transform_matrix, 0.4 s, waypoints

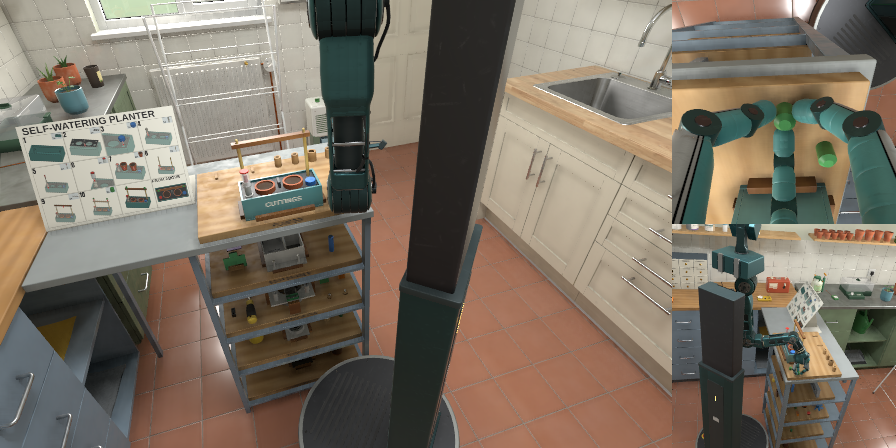R 216 -326 47, 0 0 -100, -16 99 0, 16, tips 0 -16 152, 15 8 153, -14 8 153. Base. Camera -188 588 661, 36 -71 -61, -90 -43 -4
matrix: -0.987 -0.162 0.004 0.216 -0.162 0.987 0.002 -0.326 -0.004 0.002 -1.000 0.047; gripper: 0.016; thumb: 0.000 -0.016 0.152; index: 0.015 0.008 0.153; middle: -0.014 0.008 0.153
base: 0.000 0.000 0.000

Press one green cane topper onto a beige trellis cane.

matrix: -0.987 -0.161 0.004 0.217 -0.161 0.987 0.002 -0.326 -0.005 0.002 -1.000 0.047; gripper: 0.000; thumb: 0.000 -0.008 0.149; index: 0.002 0.001 0.146; middle: -0.001 0.001 0.146
